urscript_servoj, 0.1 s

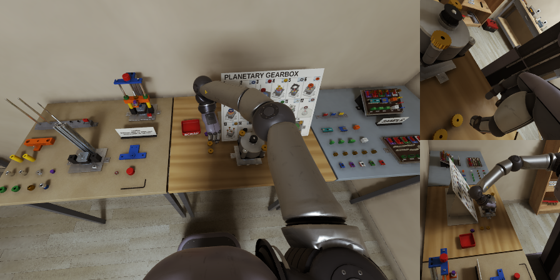R joints 92 6 62 47 126 105 23, 501 -49 117, 0 0 -100, -97 -23 0, 21, tips 13 16 104, 12 63 106, 6 37 62, -8 34 56. Torso joints 809. Base. Camera 122 -5 669, 55 -4 -83, -7 -100 0
servoj([1.6048, 0.1032, 1.0765, 0.8217, 2.1985, 1.8334, 0.4074])
rq_move(189)
set_thumb([0.013, 0.016, 0.104])
set_index([0.012, 0.063, 0.106])
set_middle([0.006, 0.037, 0.062])
set_ring([-0.008, 0.034, 0.056])
set_torso([0.809])
set_base([0.000, 0.000, 0.0000])

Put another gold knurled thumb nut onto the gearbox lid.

servoj([1.6062, 0.0025, 0.9915, 0.9319, 1.9494, 1.7864, -0.0253])
set_thumb([0.014, 0.016, 0.104])
set_index([0.012, 0.062, 0.105])
set_base([0.000, 0.000, 0.0003])
